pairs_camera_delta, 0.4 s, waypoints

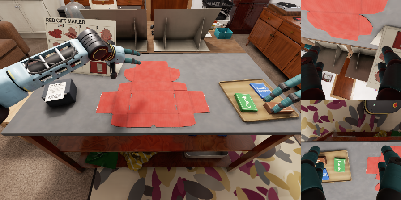R 395 8 368, 0 66 75, -100 0 0, 112, tips 19 -66 131, 19 66 131, -19 66 131, -19 -66 131. L -117 -181 619, 24 -9 97, -97 5 25, 112, tips 19 66 131, 19 -66 131, -19 -66 131, -19 66 131. Base. Head 0 49. Camera 1311, 0 -66 -75

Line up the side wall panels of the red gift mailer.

R: position x=-4 y=-1 z=+3 rotation rx=+0.9 ry=-1.8 rz=+0.2 | L: position x=-93 y=+84 z=-9 rotation rx=-23.8 ry=-13.7 rz=+5.4 thumb thumb_x=+0 thumb_y=+0 thumb_z=+0 ring ring_x=+0 ring_y=+0 ring_z=+0 | base forward=+0 left=+0 turn_left=+0.0
